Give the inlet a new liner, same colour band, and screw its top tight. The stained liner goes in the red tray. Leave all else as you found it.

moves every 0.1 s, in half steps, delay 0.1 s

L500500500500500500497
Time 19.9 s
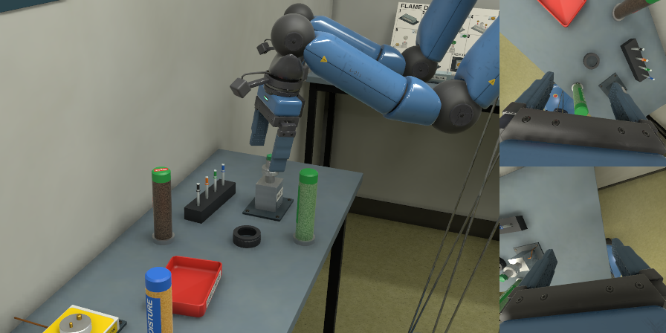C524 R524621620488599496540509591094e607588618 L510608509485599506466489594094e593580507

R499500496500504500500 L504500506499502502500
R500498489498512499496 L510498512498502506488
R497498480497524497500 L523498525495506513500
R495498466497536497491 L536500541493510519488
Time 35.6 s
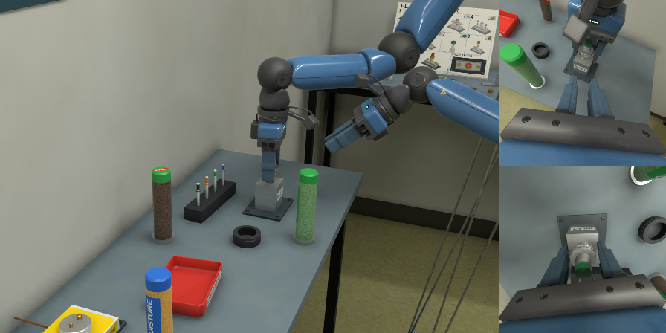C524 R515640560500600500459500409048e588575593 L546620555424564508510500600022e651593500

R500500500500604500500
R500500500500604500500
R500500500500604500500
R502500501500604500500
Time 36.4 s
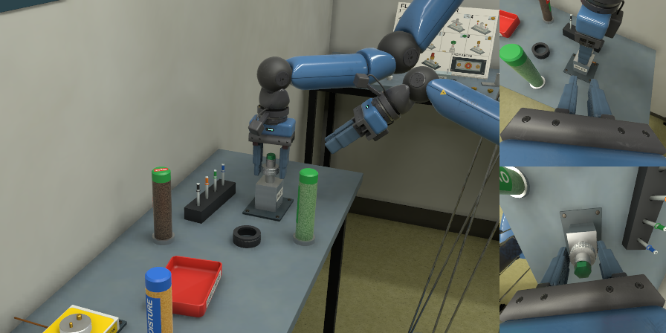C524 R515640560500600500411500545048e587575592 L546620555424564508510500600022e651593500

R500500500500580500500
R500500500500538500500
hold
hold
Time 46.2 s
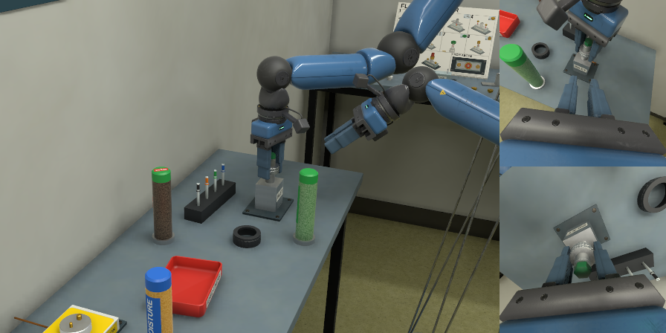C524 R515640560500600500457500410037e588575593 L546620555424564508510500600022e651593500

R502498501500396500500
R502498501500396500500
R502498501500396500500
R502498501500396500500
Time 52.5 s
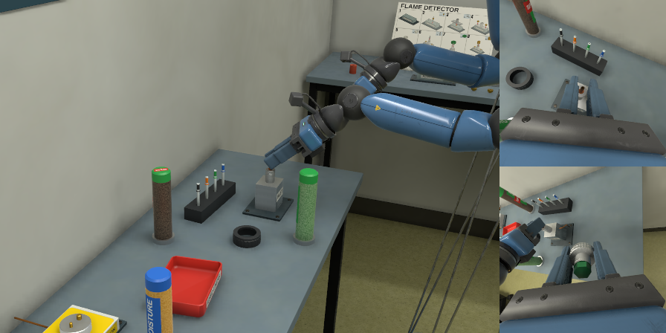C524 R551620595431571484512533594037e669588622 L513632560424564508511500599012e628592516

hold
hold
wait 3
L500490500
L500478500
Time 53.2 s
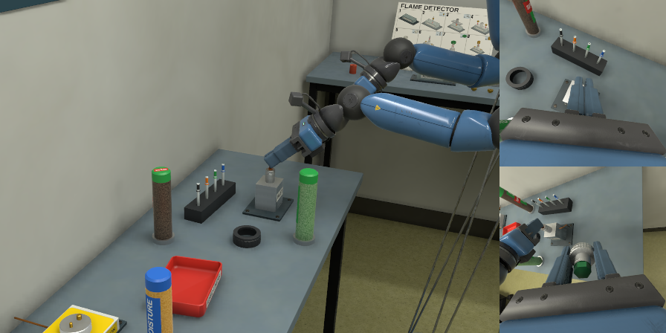C524 R551620595431571484512533594037e669588622 L513632560424564508511500599005e628592516

L500460500
L500440500
L501426503
L504426501
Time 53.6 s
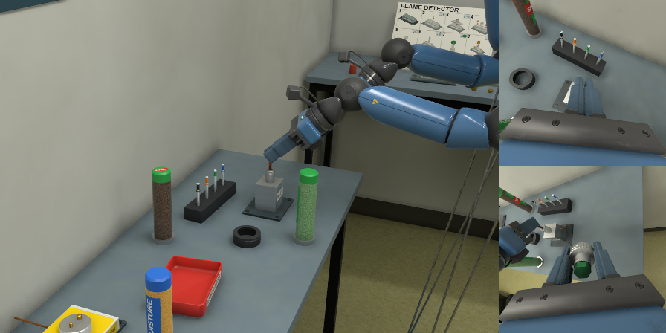C524 R550620595431571484512533594037e669588622 L513626560426567508511500599005e627592516

L508416501
L508420501
L504426499
L507452492502496501500
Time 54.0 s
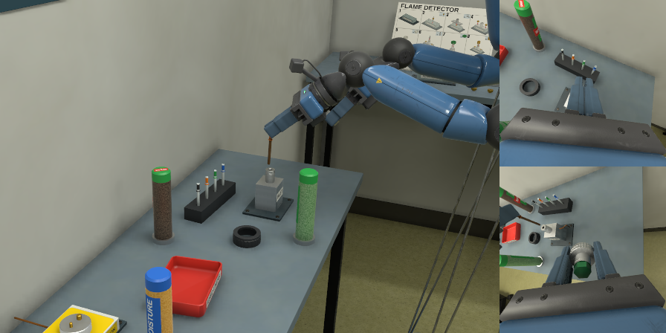C524 R551620595431571484512533594037e669588622 L513610560423564508511500599005e626592517

L497476478505490498500
L487492461510486497500
L476506444516478497500
L472514432520472499500
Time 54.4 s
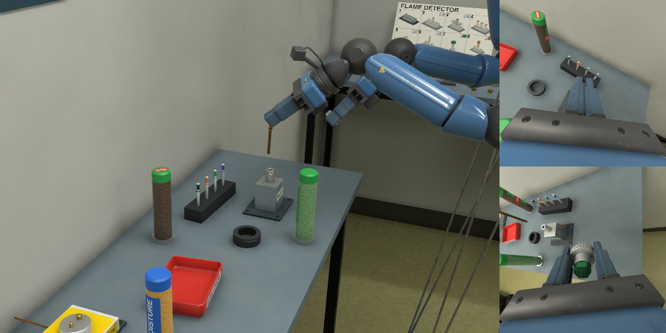C524 R551620595431571484512533594037e669588622 L510607552423564505499492600005e625592516

L471516428522472499500
L474518426523472500500
L472518426523470500500
L471518428522470499500
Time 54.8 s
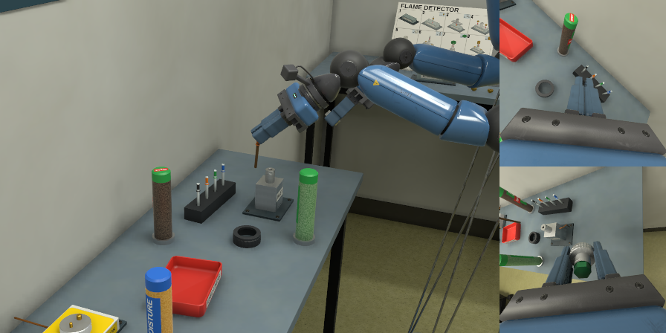C524 R551620595431571484512533594037e669588622 L504611535423564499477474594005e623592513

L470520430521472501500
L470522430521472501500
L472524430521470501500
L472524430521470501500
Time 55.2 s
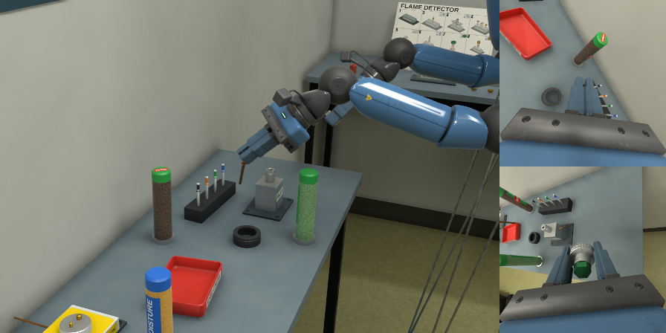C524 R551620595431571484512533594037e669588622 L497616519424564493458459581005e620591511

L474524431522472504500
L474526433522472504500
L474528433520470503500
L474530433520470503500
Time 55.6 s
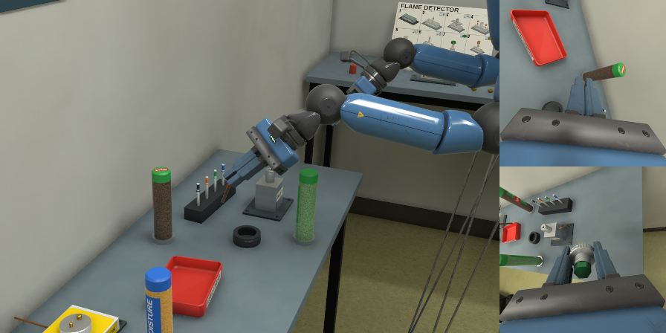C524 R551620595431571484512533594037e669588622 L491622504424564486443446561005e615590509

L474532433521472506500
L473530435521472506500
L475532435521472506500
L475532433521472506500
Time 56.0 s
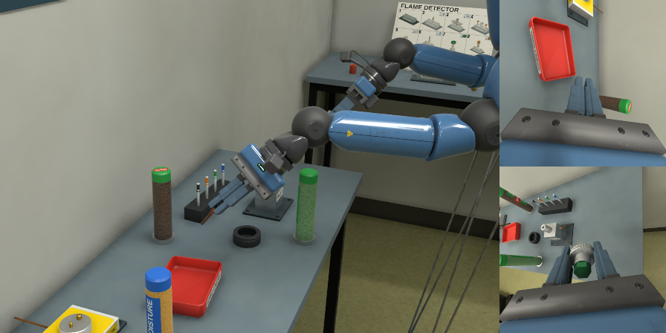C524 R551620595431571484512533594037e669588622 L485629489425564481434435537005e608587505

L475532435519472505500
L476530442518474504500
L485520458514482503500
L493512474508488501500
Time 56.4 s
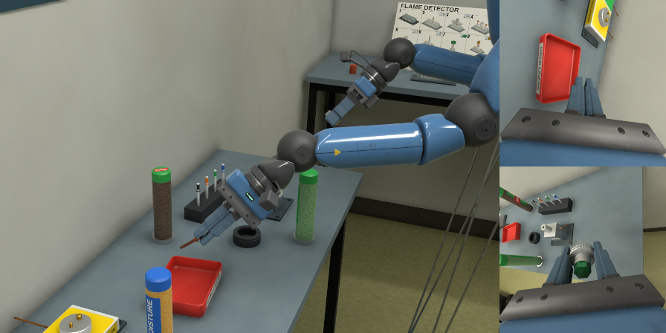C524 R551620595431571484512533594037e669588622 L480636476427564476432429516005e601584502

L495504490504494501500
L501500498
hold
hold
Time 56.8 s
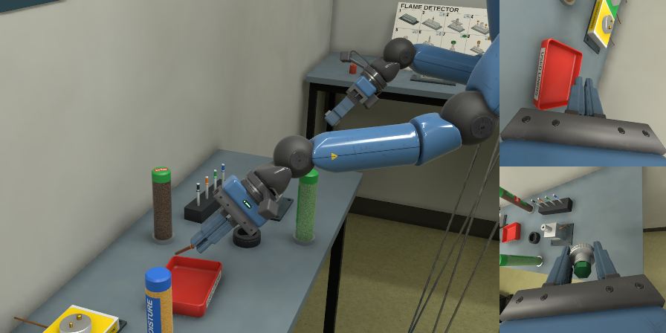C524 R551620595431571484512533594037e669588622 L479637475428564475432428512005e599583501

L500510500
L500520500
L500528500
L500534500
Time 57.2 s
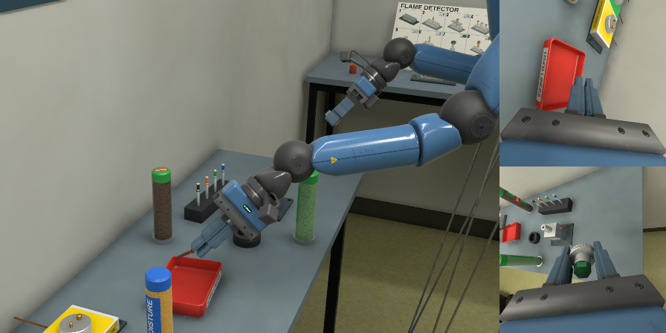C524 R551620595431571484512533594037e669588622 L479641475428564475432428513005e598583501

L500532500
L498536499500500500512
L498524499
hold
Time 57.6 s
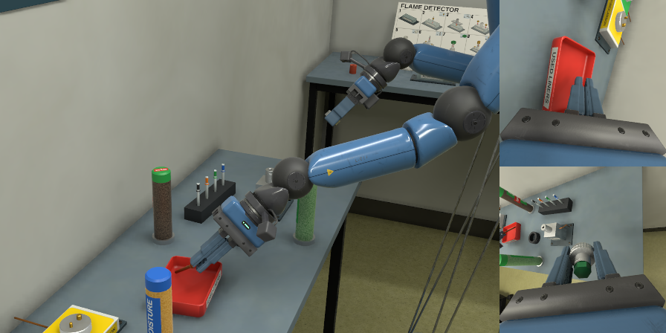C524 R551620595431571484512533594037e669588622 L479648475427564475432428513005e595581501

L500500500
hold
hold
hold
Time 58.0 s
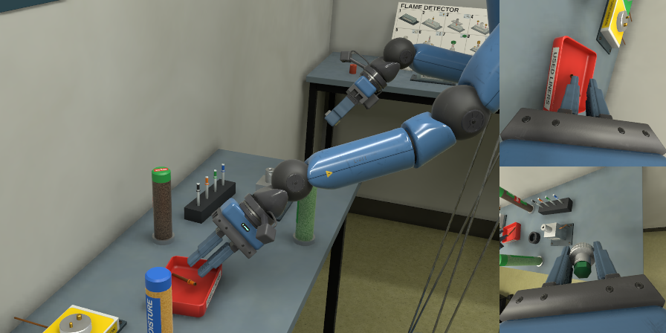C524 R551620595431571484512533594037e669588622 L479648475427564475432428513017e595580501

hold
hold
hold
hold
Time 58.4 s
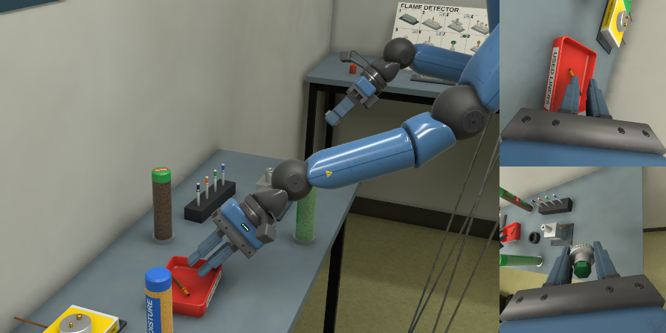C524 R551620595431571484512533594037e669588622 L479648475427564475432428513017e595580501

L506490502
L513480505
L526466512
L531454520496504499500
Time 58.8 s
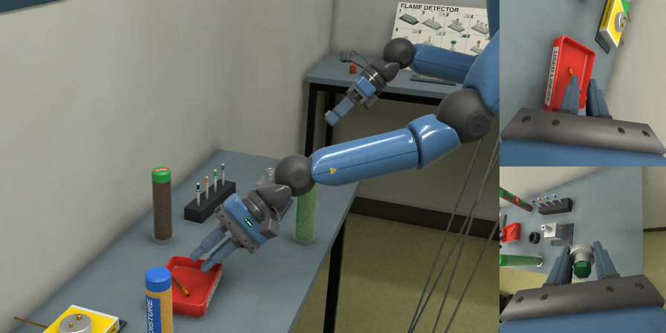C524 R551620595431571484512533594037e669588622 L482644476428564475432428512017e601584502

L526460539491514497500
L515472559482524496500
L505484574477532494500
L496490586473538492503
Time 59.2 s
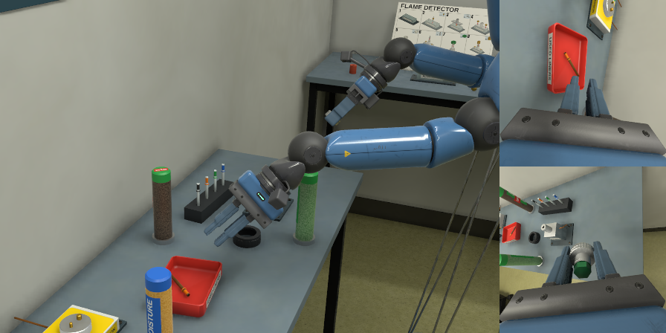C524 R551620595431571484512533594037e669588622 L486637488426564479433433533017e608587505

L494494592470540493500
L496494592470540495500
L499494591470540495500
L499492591470540495500
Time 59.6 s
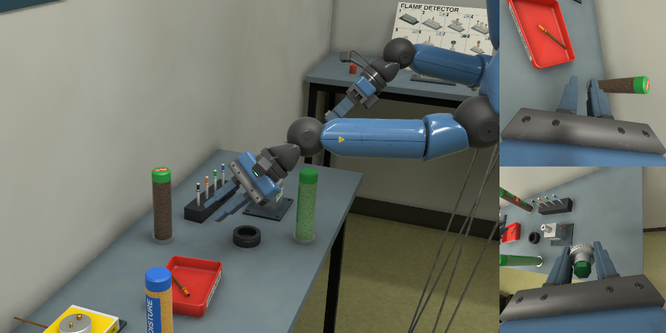C524 R551620595431571484512533594037e669588622 L485635509424564488446448566020e608587510

L497492590470540495500
L497494590469540497500
L496494592471540498500
L494492592471540498500
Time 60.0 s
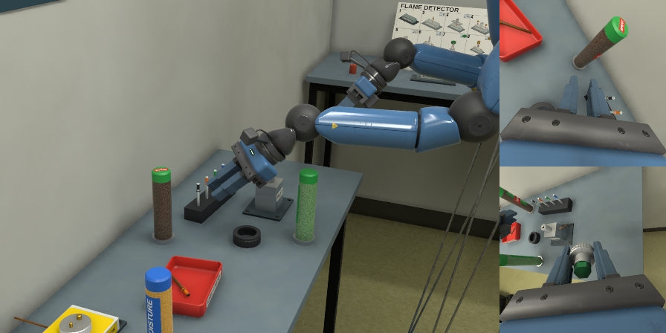C524 R551620595431571484512533594037e669588622 L484634529423564496469468590020e606586515

L497492590470540500500
L499494589470540502503
L497492584472538500500
L499494572477532500500
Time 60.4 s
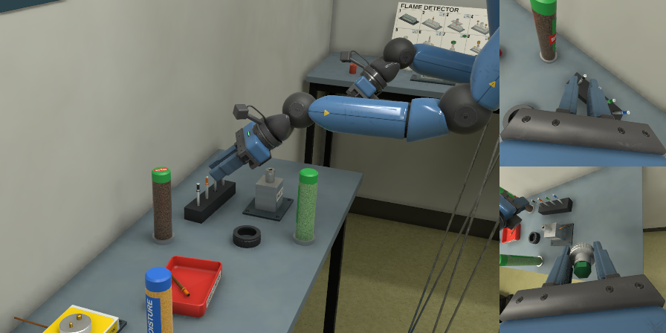C524 R551620595431571484512533594037e669588622 L483633549423564504498491600020e603584521

L498496551483522500500
L500498530491514501503
L500498513
L501498503500502500500
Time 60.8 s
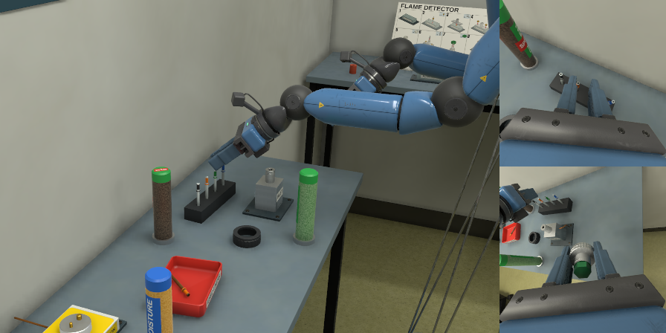C524 R551620595431571484512533594037e669588622 L483632557424564508510500600023e601583524

hold
hold
hold
hold
L507500498500494500500
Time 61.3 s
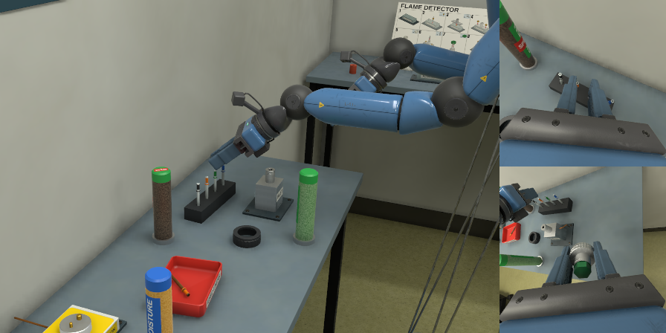C524 R551620595431571484512533594037e669588622 L483632557424564508510500599023e601583524

L514500497500490500500
L518498498500490500500
L518498498500490500500
hold
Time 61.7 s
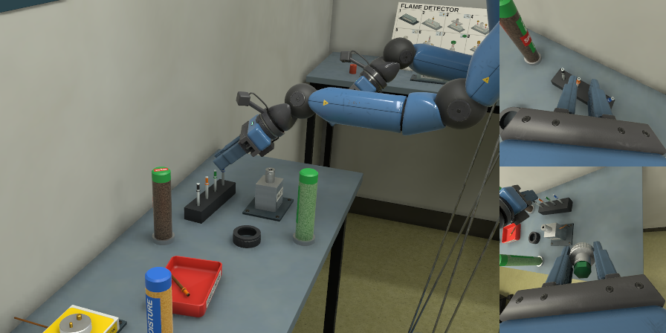C524 R551620595431571484512533594037e669588622 L486632557423564502503500600023e604584524

L503500499498498499500
hold
hold
L496506499
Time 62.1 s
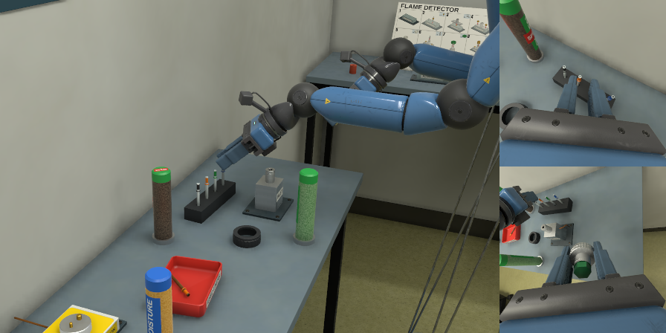C524 R551620595431571484512533594037e669588622 L486632557424565501502500600023e604584524

L491512497
L481520495
L474526495502498501496
L472526496
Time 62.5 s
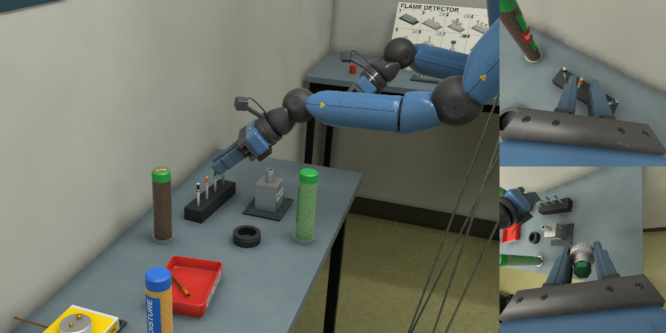C524 R551620595431571484512533594037e669588623 L482636556423564501501500600023e600582525

L473524499500500500495
L478518501
L487512500
hold
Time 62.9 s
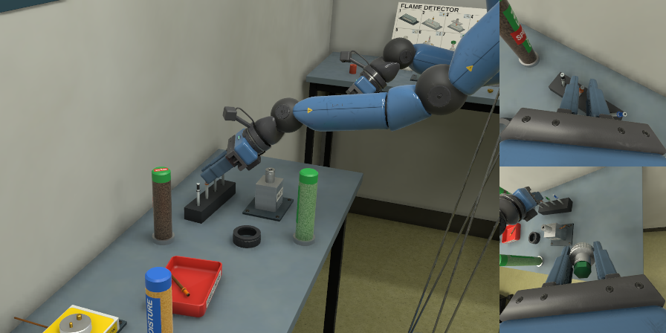C524 R551620595431571484512533594037e669588622 L477641556423564501501500600018e593577527

L500500500
L500498500500500500482
hold
hold
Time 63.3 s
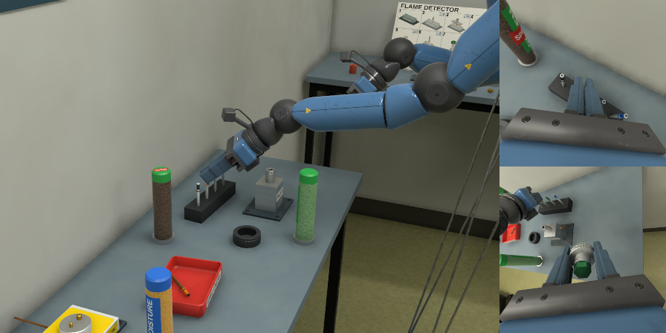C524 R551620595431571484512533594037e669588622 L477641555423564501501500600005e593577527

hold
hold
hold
L502490501
L500478500
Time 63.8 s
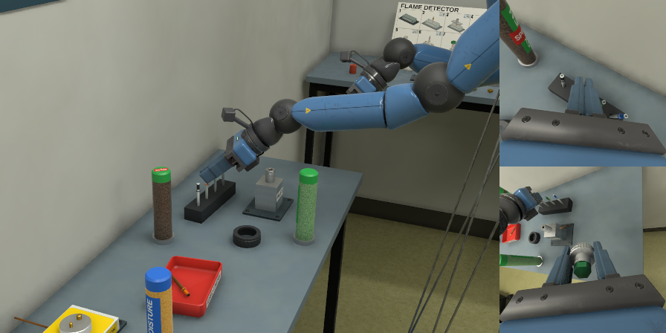C524 R551620595431571484512533594037e669588622 L477640555423564501501500600004e593577527

L500462500
L503450499
L513444500
L526446503500502500500
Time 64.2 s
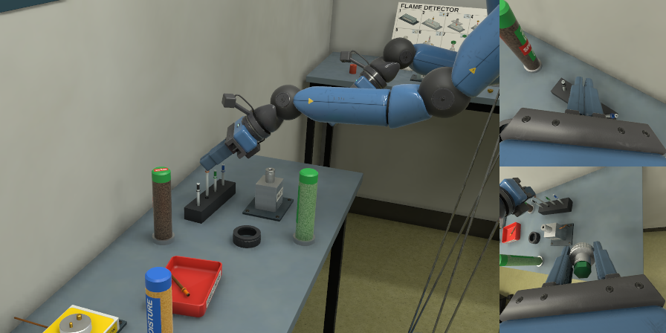C524 R551620595431571484512533594037e669588622 L478630556424564501501500600004e597580526

L549454505500504500500
L567462508499506502500
L581466511499506502500
L588464511500506500500
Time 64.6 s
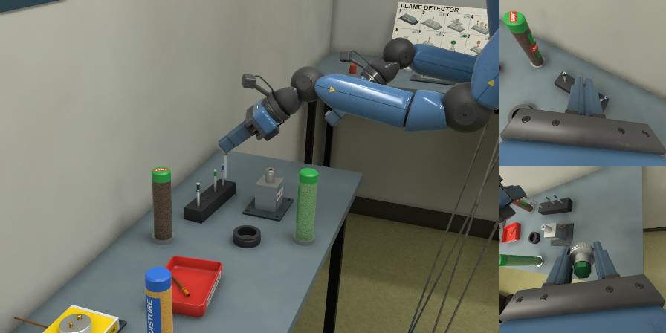C524 R551620595431571484512533594037e669588622 L490622557423564504505500600004e606585523

L586464510500506500500
L578470509500504500500
L563480508500504500500
L545490506
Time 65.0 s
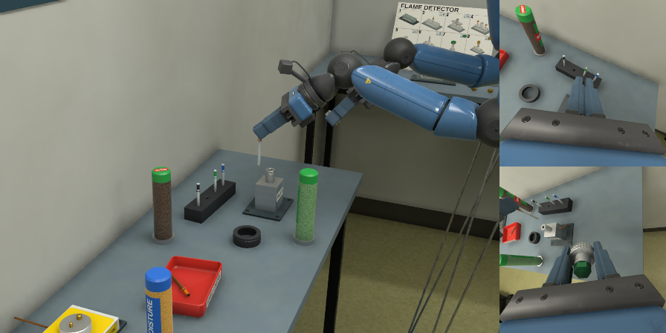C524 R551620595431571484512533594037e669588622 L510614559424564507509500600004e624591518

L524504505500502500500
L510514502
L504512499
hold
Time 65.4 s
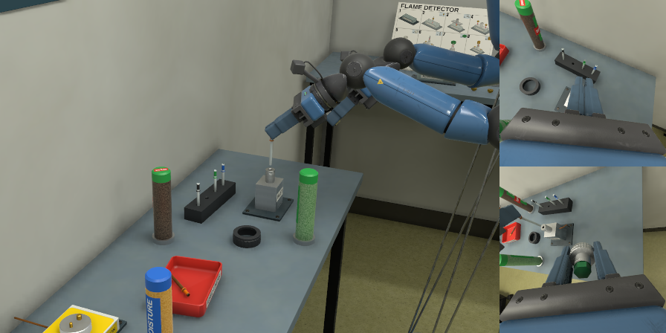C524 R551620595431571484512533594037e669588622 L513615560424564508510500600004e626592517

L500500500
hold
L500500500
L500502500
L500506500
L500508500
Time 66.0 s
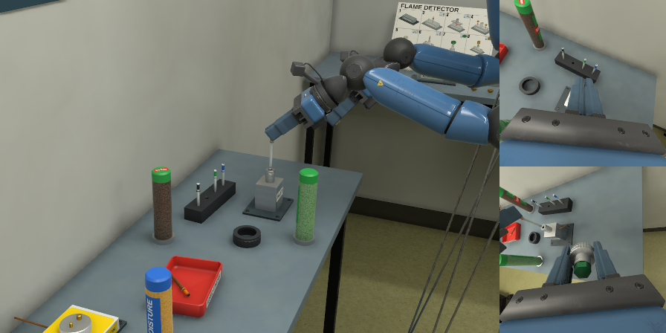C524 R551620595431571484512533594037e669588622 L513616560424564508510500600004e627592516

L500508500
L500508500
L500510500
L500510500
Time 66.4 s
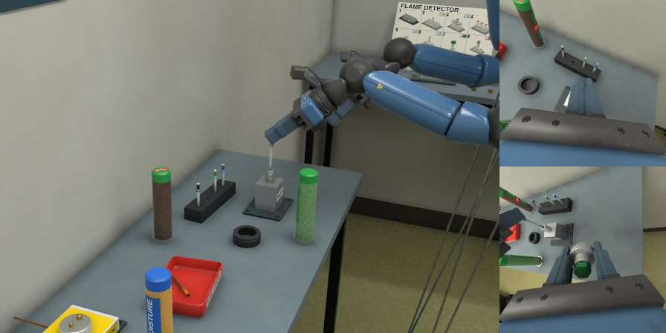C524 R551620595431571484512533594037e669588622 L513618560424564508510500600004e627592516

L500508500
L502512501
L500516500
L498500499
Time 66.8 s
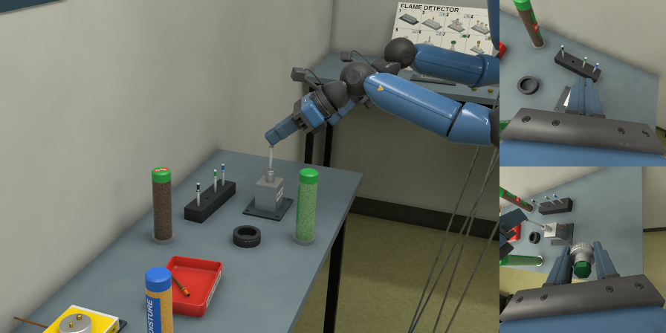C524 R551620595431571484512533594037e669588622 L513619560423563508510500600004e627592516

hold
L497500501
hold
hold
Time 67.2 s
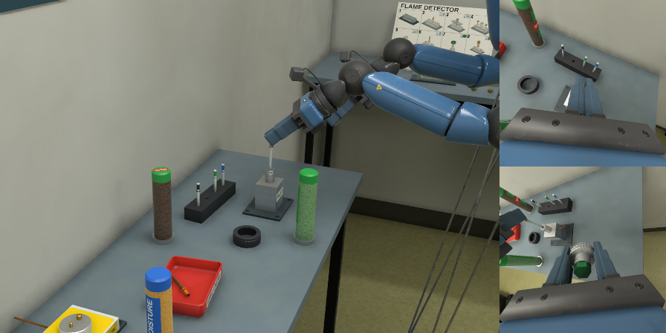C524 R551620595431571484512533594037e669588622 L513619560424564507510500600004e627592516

hold
L502506501501500498500
L502512501
L502524501499500496500
L504538499500500494500
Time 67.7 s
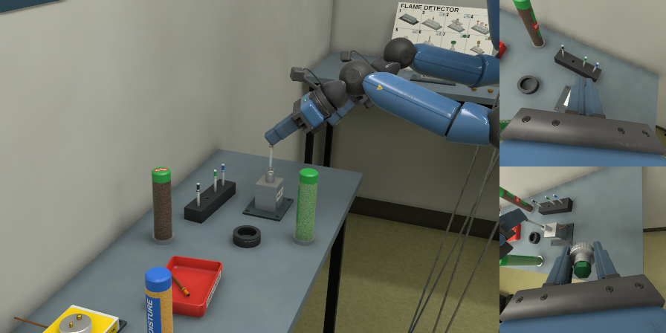C524 R551620595431571484512533594037e669588622 L513619560423564508510500600004e627592516

L504550499
L503558499
L501564498
L501568498
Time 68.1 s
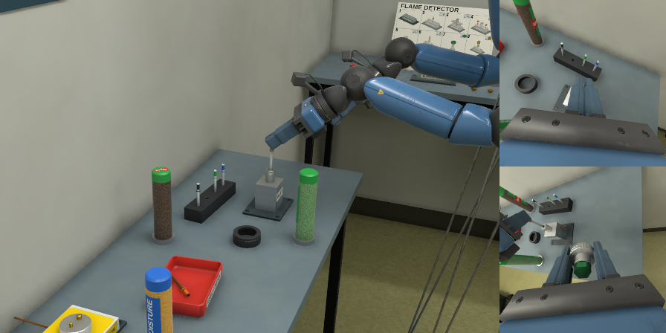C524 R552620595431570484512533594037e669588622 L514622560423563508510500600005e627592516

L501568498
L503564499
L503556499
L503548497
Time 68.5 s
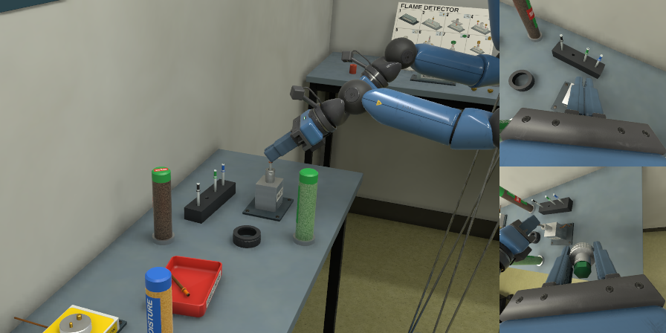C524 R552620595431570484512533594037e669588622 L513630560423563508510500600005e627592516

L503540499
L503536499
hold
hold
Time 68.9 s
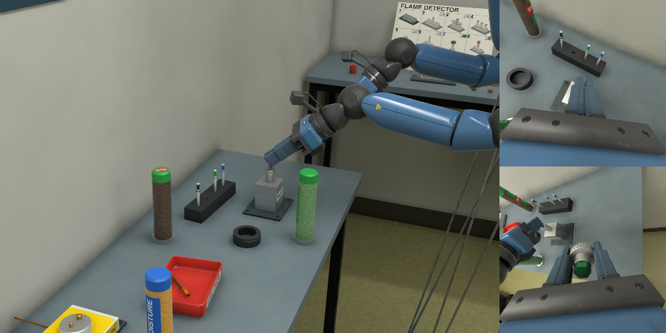C524 R552620595431570484512533594037e669588622 L513631560423563508510500600005e627592516

L503536499
L503540499
L503544499
L503544499
hold
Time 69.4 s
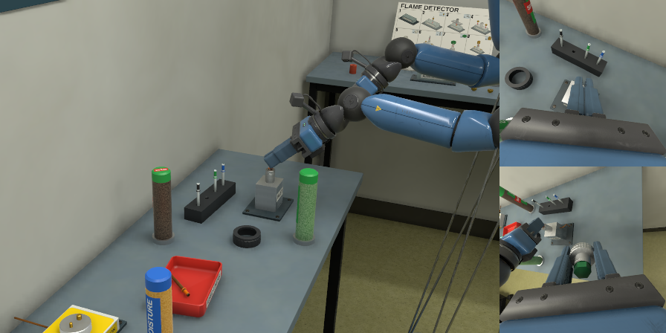C524 R552620595431570484512533594037e669588622 L513633560423563508510500600005e627592516

hold
hold
L503530499
L501520498498502493500
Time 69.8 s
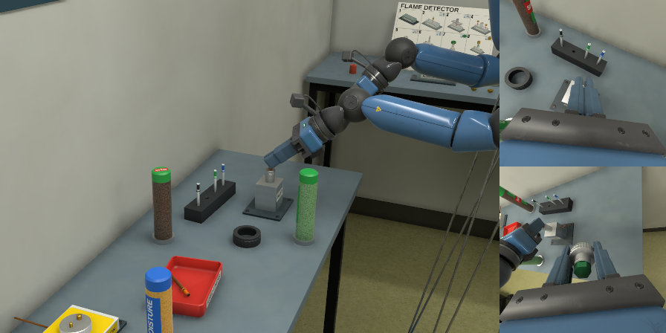C524 R552620595431570484512533594037e669588622 L513633560423563508510500600005e627592516

L501510498
L500502500499500496512
L500500500
hold
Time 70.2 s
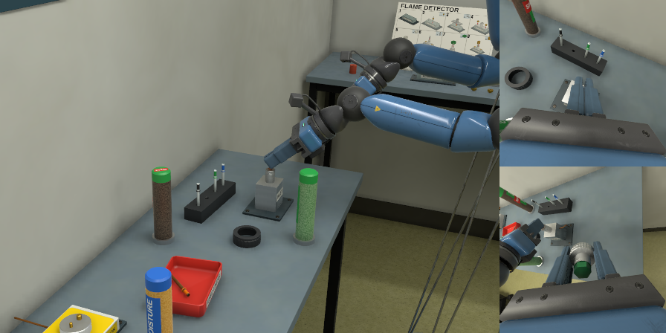C524 R551620595431571484512533594037e669588623 L513633560424564508510500599005e628593516

hold
hold
hold
L500498500500500500500
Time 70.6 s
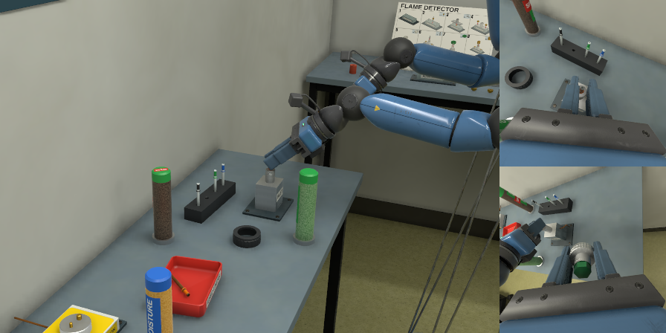C524 R551620595431571484512533594037e669588622 L513633560424565508510500599017e627592516

L507492498
L516486497
L529474498
L540464495500500500508
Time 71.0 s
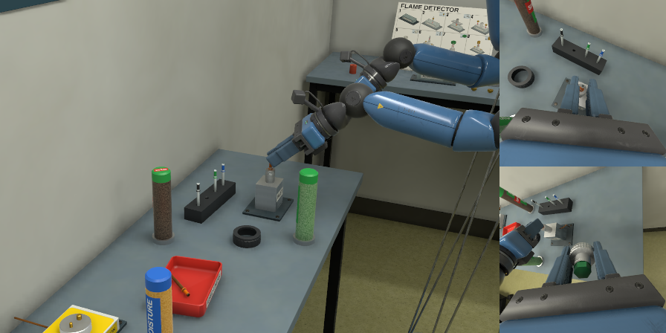C524 R551620595431571484512533594037e669588622 L516630560424564508510500599017e629593515

L553464494
L567470492500500500521
R494498493501498496500 L577474492
R485496484503496491500 L583478490500500500530
